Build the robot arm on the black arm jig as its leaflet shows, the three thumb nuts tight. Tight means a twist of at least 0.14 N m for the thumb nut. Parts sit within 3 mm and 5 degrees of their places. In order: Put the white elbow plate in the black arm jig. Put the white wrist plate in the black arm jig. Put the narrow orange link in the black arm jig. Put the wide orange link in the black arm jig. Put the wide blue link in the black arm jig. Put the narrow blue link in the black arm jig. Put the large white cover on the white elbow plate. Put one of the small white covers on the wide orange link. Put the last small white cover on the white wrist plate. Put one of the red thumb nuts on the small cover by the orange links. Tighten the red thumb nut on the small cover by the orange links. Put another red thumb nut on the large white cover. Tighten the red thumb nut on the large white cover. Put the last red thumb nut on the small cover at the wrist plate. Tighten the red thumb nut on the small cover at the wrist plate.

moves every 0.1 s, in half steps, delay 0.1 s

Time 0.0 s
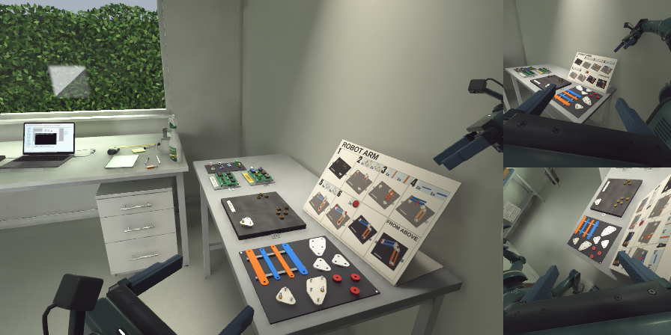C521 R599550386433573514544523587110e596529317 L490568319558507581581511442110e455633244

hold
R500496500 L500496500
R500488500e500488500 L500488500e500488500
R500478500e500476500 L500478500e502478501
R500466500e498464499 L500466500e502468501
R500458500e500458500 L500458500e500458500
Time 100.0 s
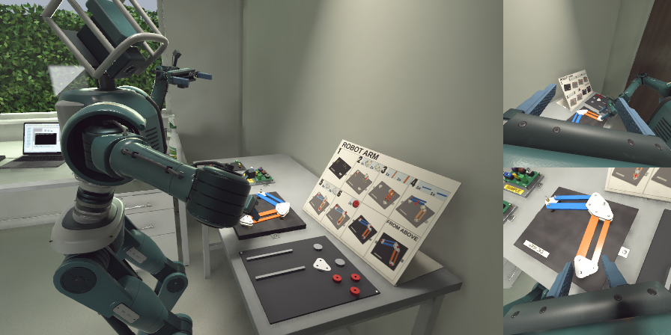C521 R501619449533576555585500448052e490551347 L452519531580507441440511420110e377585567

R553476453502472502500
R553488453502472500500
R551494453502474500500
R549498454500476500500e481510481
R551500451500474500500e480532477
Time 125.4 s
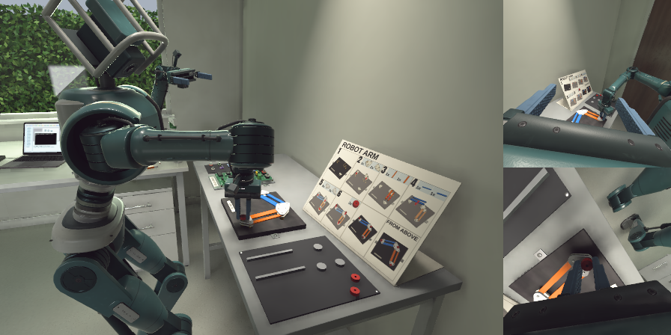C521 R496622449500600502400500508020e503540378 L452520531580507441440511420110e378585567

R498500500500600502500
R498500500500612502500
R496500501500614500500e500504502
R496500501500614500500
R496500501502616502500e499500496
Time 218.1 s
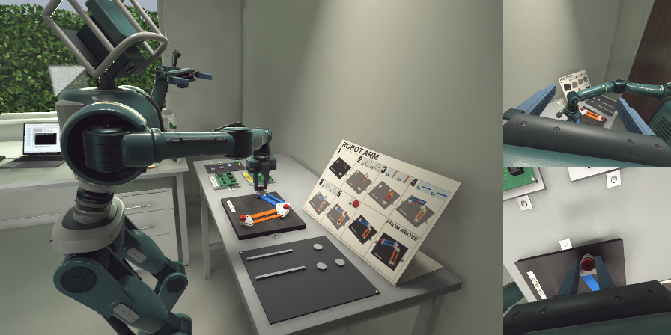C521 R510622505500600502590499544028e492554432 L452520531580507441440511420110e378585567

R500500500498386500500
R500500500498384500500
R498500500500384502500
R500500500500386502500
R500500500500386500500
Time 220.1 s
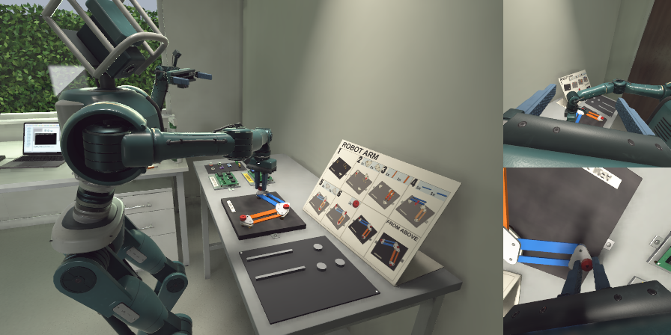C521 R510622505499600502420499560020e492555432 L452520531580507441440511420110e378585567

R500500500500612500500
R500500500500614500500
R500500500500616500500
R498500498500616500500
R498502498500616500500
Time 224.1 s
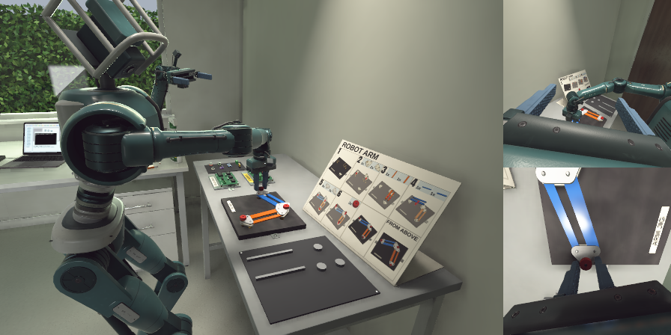C521 R510622506499600501422500438028e492553433 L452520531580507441440511420110e378585567

R502500500500384500500
R500500500500384500500
R500500500500384500500
R500500500500384500500
R500500500500384500500
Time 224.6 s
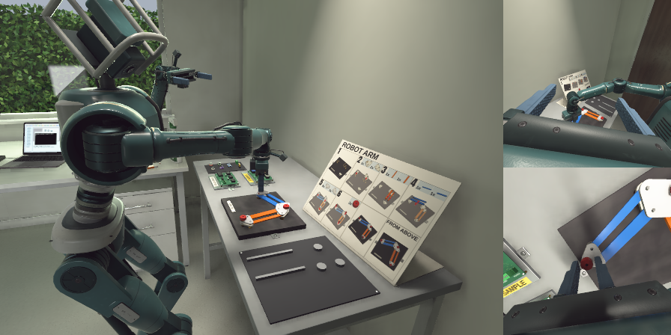C521 R510622505500600501514501401028e492553433 L452520531580507441440511420110e378585567

R500500500500384500500
R500500500500384500500
R500500500500386500500
R500500500500386500500
R500500500500386500500
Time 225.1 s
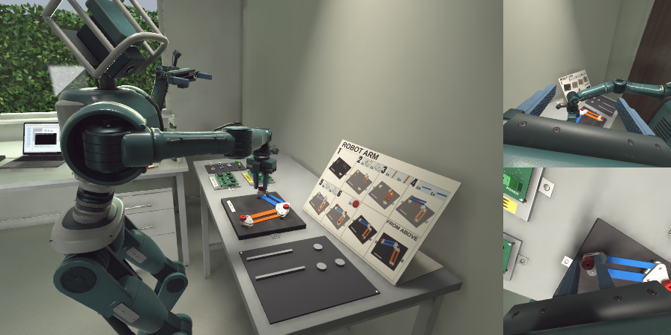C521 R510622506500600502588501453028e492554433 L452520531580507441440511420110e378585567

R500500500498384500500
R500500500498384500500
R500500500500384502500
R500502500500386502500
R500502500500386500500
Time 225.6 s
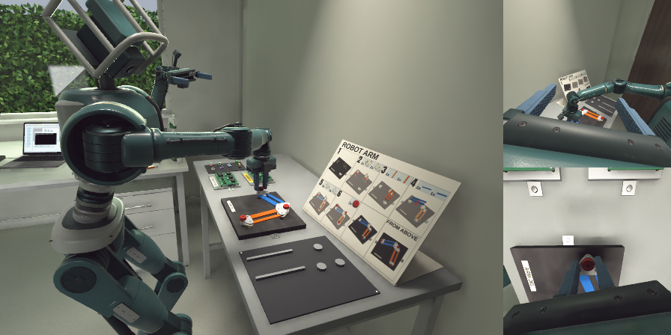C521 R510622505499600501579500561028e492554433 L452520531580507441440511420110e378585567

R498500500500384500500
R500498500500384500500
R500500500500384500500
R500500500500386500500
R500500500500384502500
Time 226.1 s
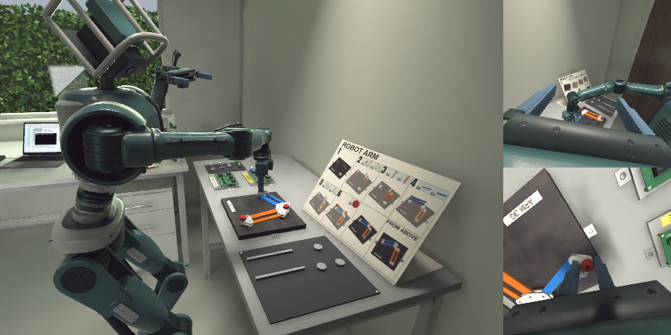C521 R510622505500600502487498599028e492554432 L452520531580507441440511420110e378585567

R500500500498384500500
R500500500500388500500
R500500500500400500500
R502500500500436500500
hold
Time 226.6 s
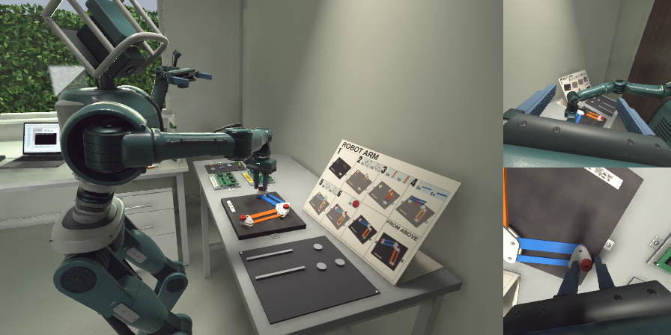C521 R510622505499600502411499546028e492555432 L452520531580507441440511420110e378585567

R500500500
R500500500500500500472
hold
R500500500
hold
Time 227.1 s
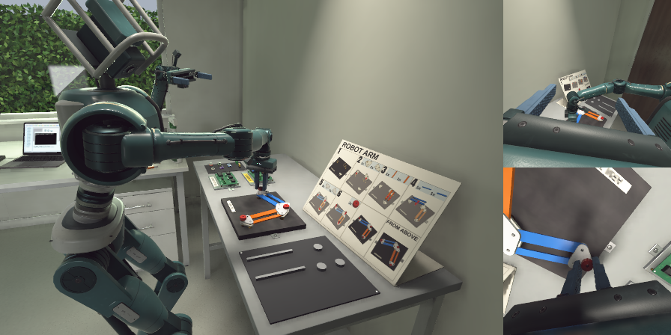C521 R511622505499600502409499542021e492555432 L452520531580507441440511420110e378585567

R498500500500508500500
R498500500500544500500
R500500500500586500500
R500500500500608500500
R500500500500614500500
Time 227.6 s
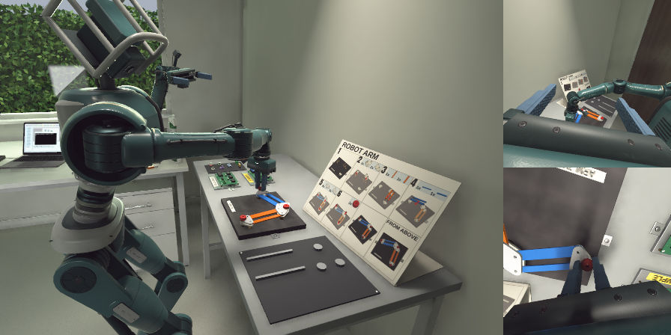C521 R511622505500600502434499575020e492555432 L452520531580507441440511420110e378585567

R498500500500614500500
R498500498500616500500
R498500498500616500500
R498500498500616502500
R498500498500614502500
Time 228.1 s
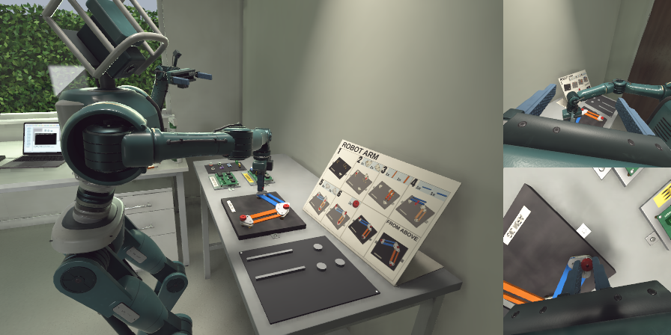C521 R511622506500600502521498598020e492554432 L452520531580507441440511420110e378585567

R498500498500614502500
R498500498500614500500
R498500498500614500500
R498500498500616502500
R496502499500616502500
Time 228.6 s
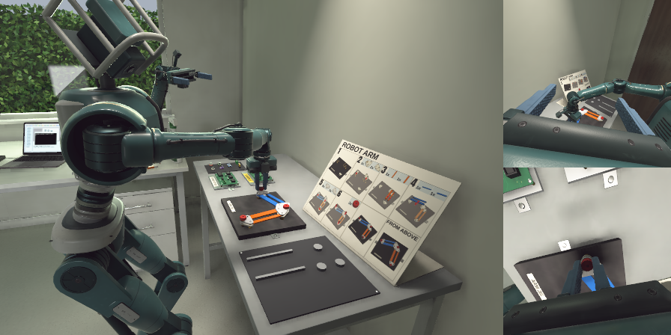C521 R511622506501600502595499532020e492554432 L452520531580507441440511420110e378585567

R496502499498616502500
R496502499498614502500
R496502499500614502500
R496502499500614502500
R494502499500614502500
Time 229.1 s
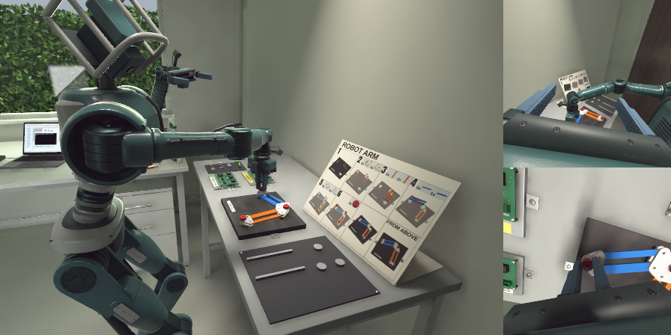C521 R511622505500600501575501434020e492554433 L452520531580507441440511420110e378585567

R494502501500616502500
R496502501500614502500
R496502501500614502500
R496502501502614500500
R496502501502616500500
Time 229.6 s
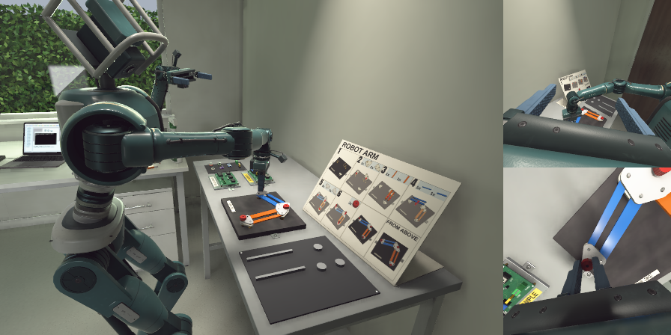C521 R511622505500600501471501404020e492554433 L452520531580507441440511420110e378585567

R496502501502616502500
R496502503500614502500e497494505
R496502503500610502500
R496502503500600500500
R498500502502564500500
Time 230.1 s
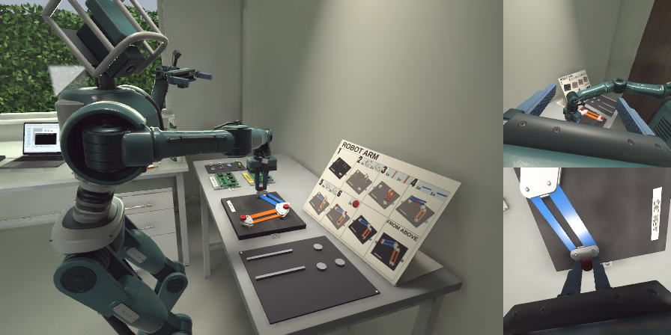C521 R511622505500600501406500466020e492553433 L452519531580507441440511420110e378585567

R498500500502526502500
hold
hold
R498500502500498500515
R498500502500498500508
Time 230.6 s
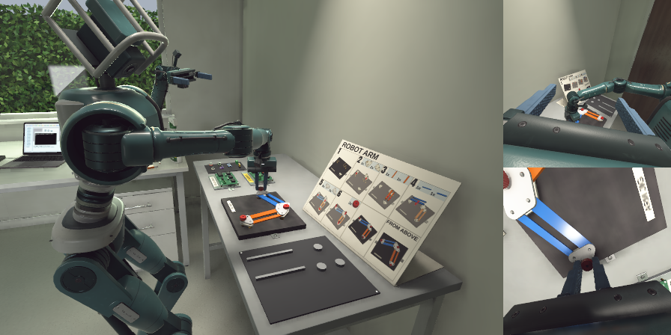C521 R511622505499600502400499495021e492553433 L452520531580507441440511420110e378585567

R500500500
hold
R500500500500492500500
R500500500500454500500
R500500500500414500500
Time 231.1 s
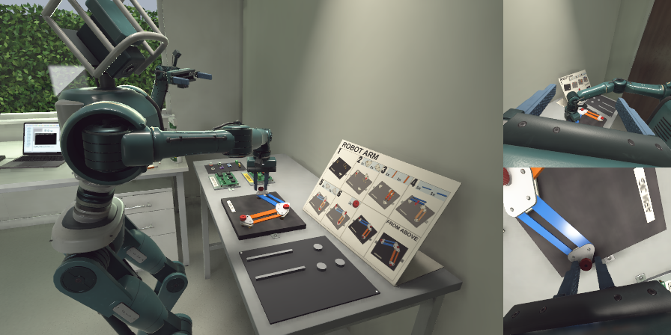C521 R510622505499600502401500489028e492553433 L452520531580507441440511420110e378585567

R500500500500392500500
R500500500500386500500
R500500500500384500500
R500500500500384500500
R500500500500384500500
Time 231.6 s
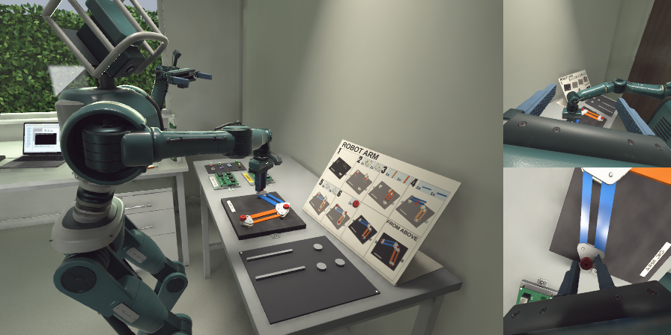C521 R510622506499600502455501411028e492553433 L452520531580507441440511420110e378585567

R500500500500386500500
R500502500500386500500
R500502500500384500500
R500500500500384500500
R500500500500384500500
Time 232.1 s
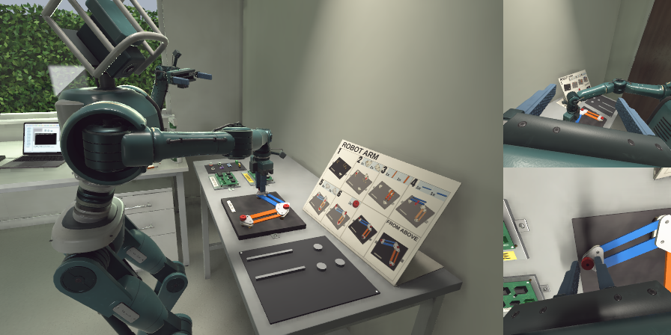C521 R510622506499600502554502416028e492554433 L452520531580507441440511420110e378585567

R500500500500384500500
R500500500500384500500
R500500500500386500500
R500500500500386500500
R500500500500386500500
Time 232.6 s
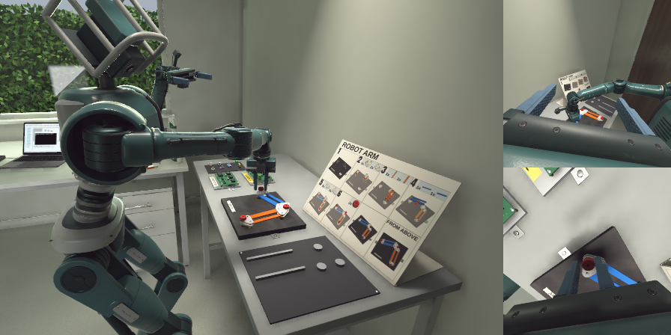C521 R510622505499600501600501505028e492554433 L452520531580507441440511420110e378585567

R500500500500386500500
R500500500500384500500
R500500500500384500500
R500500500500384500500
R500500500500384500500
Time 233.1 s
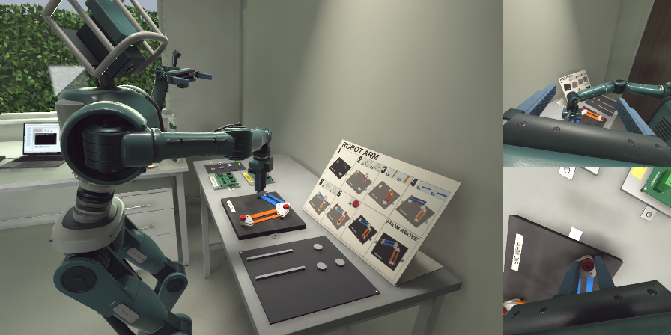C521 R510622505500600502556499583028e492554432 L452520531580507441440511420110e378585567

R500500500498386500500
R500500500498386500500
R500500500500386500500
R500500500500394502500
R502500500500432500500
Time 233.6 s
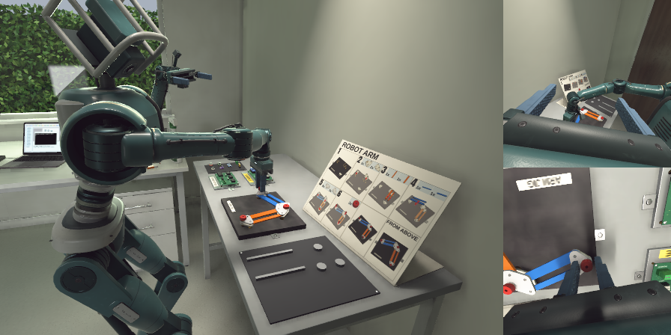C521 R510622505500600502448498585028e492555432 L452520531580507441440511420110e378585567

R500500500500474500500
R500500500500496500500
R500500500500500500472
hold
hold
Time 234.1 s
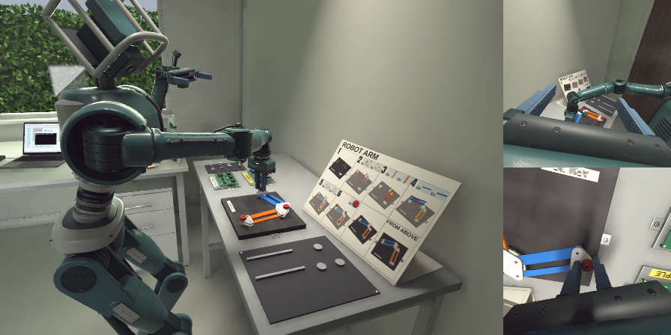C521 R510622505499600502431498573021e492555432 L452520531580507441440511420110e378585567

hold
R500500500500506500500
R500500500500536500500
R500500500500568500500
R500500500500594500500
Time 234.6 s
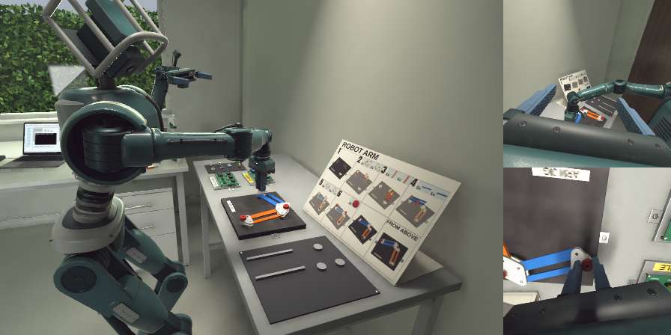C521 R510622505500600502439498579020e492555432 L452520531580507441440511420110e378585567

R500500500500608500500
R500500500500614500500
R500500500500616500500
R500500498500616500500
R498500498500616500500
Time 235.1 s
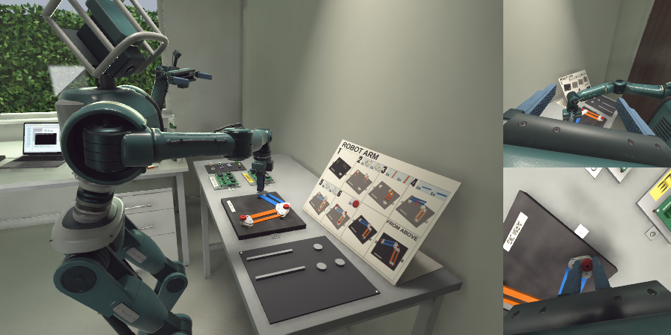C521 R511622506500600502539498592020e492555432 L452520531580507441440511420110e378585567

R498500498498614500500
R498500498498614502500
R498500498500616502500
R498500498500616500500
R496500499500616500500
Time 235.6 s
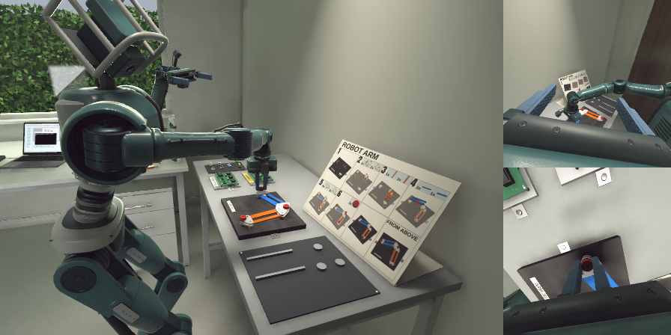C521 R511622506500600502599500513020e492554433 L452520531580507441440511420110e378585567

R496502499500616502500
R496502499500616502500
R494500499500614502500
R494502499500614502500
R494502499500616502500
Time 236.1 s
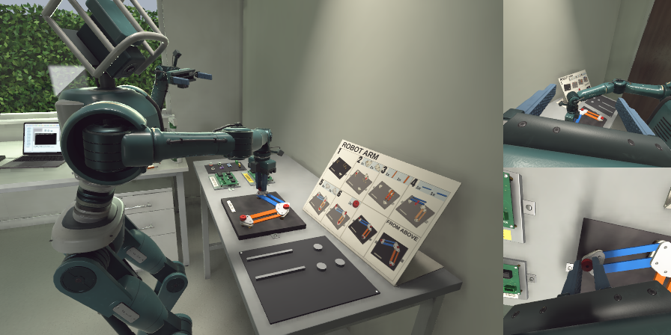C521 R511622505501600502561501421020e492554432 L452520531580507441440511420110e378585567

R494502501500616502500
R494502501500616502500
R494502501500616502500
R494502501500616502500
R496500501500616502500
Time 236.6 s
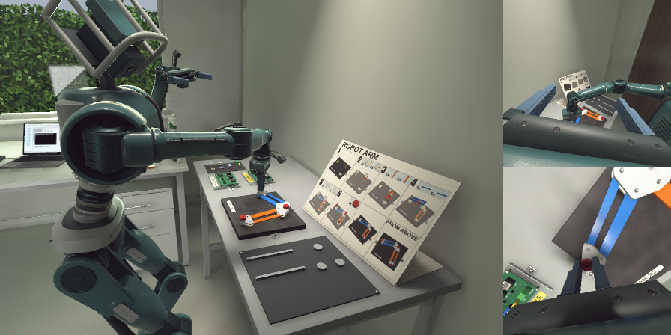C521 R511622505500600501473501404020e492554433 L452520531580507441440511420110e378585567

R498500500500614502500e500494502
R500500498500596500500
R499500496498576500500
R499500496498566500500
R497500496498560502500
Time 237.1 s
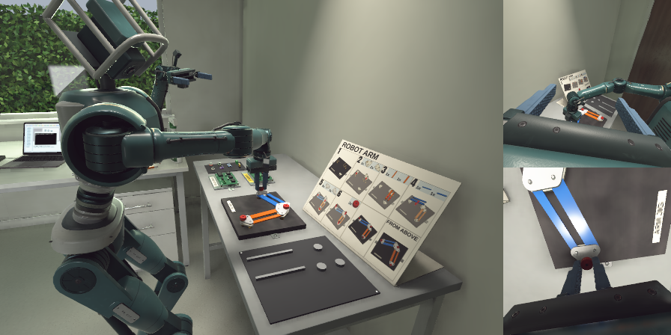C521 R511622506500600502406501466021e492553433 L452520531580507441440511420110e378585567

R497500496498544502500
R496500499498528502500
hold
R496502499500506502500
hold
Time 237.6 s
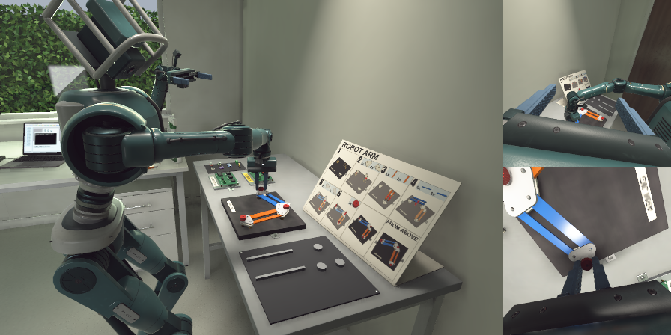C521 R511622506500600502400500493020e492553433 L452520531580507441440511420110e378585567

hold
R496500499498500500515
R496500499498500500511
R500500498
hold
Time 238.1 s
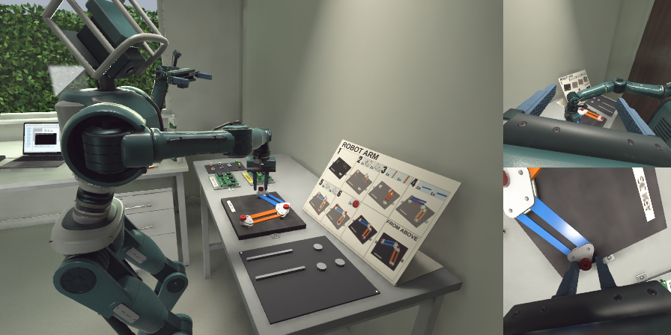C521 R510622506500600502400500494031e492553433 L452520531580507441440511420110e378585567

R502498500
R500484500
R500468498
R500452488500498498500
R504446475501494496500
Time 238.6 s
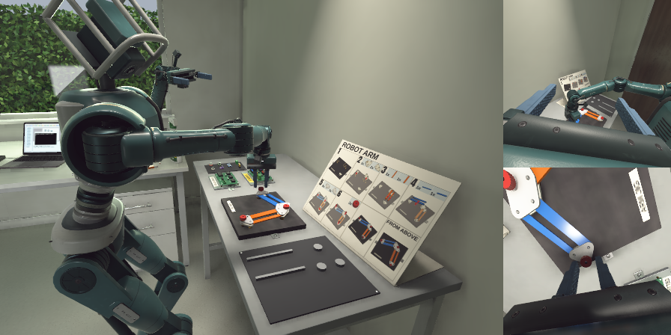C521 R510618505500600502400500494031e493551432 L452520531580507441440511420110e378585567

R506456448500484490500
R510472423501476482500
R510480411500472478500
R510482409501472480500
R510482409501472480500
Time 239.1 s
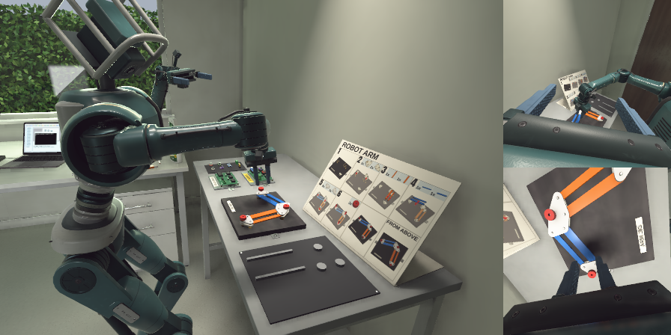C521 R512608488514599504404515476031e501541414 L452519531580507441440511420110e378585567

R510482409501470480500
R508480410501470480500
R508480410501472480500
R508480410501472480500e488474401
R508482410501472480500
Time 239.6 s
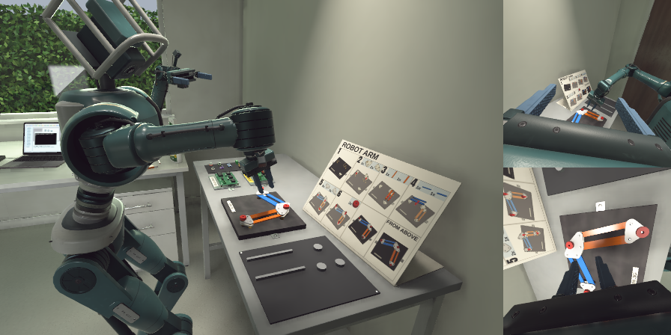C521 R515603464532594512418533453031e503534387 L452520531580507441440511420110e378585567

R508480412501472480500
R509482416501474480500
R506484424501476482500
R504486437499480484500
R505490453498486488500e468498440
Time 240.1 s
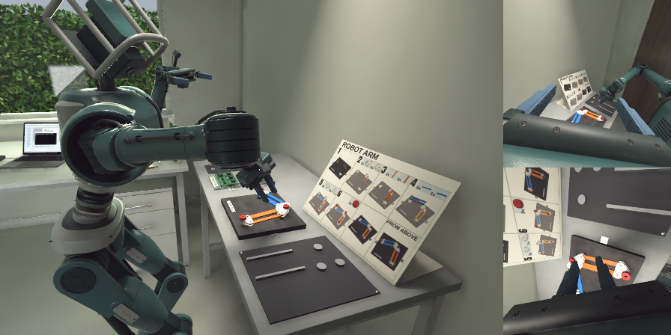C521 R517598442545587523439548436031e495532359 L452520531580507441440511420110e378585567

R503492469499490492500
R501496484
R501498494500498500500
hold
hold
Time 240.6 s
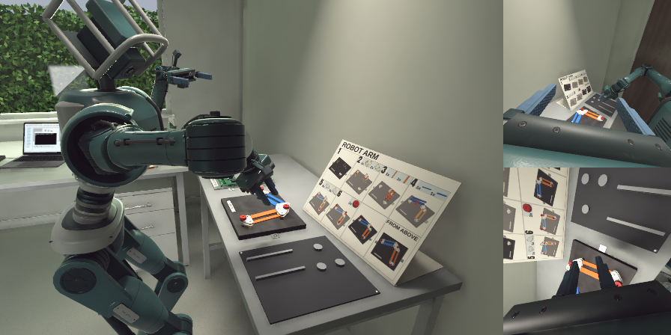C521 R517597437547584525446550433031e490532349 L452519531580507441440511420110e378585567

hold
hold
hold
hold
hold
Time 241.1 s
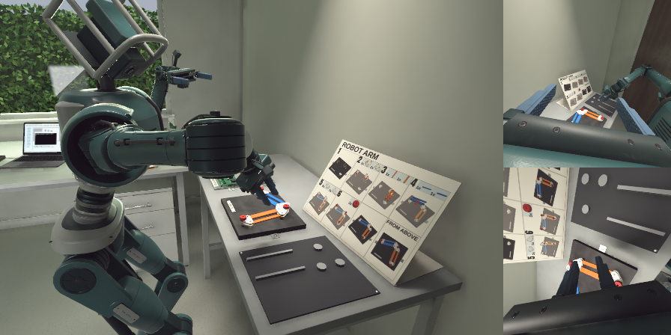C521 R517597437547584525446550433031e490532349 L452520531580507441440511420110e378585567

hold
hold
hold
hold
hold
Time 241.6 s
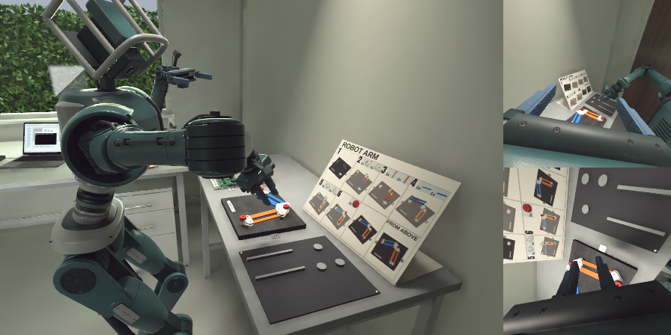C521 R517597437547584525446550433031e490532349 L452520531580507441440511420110e378585567

done
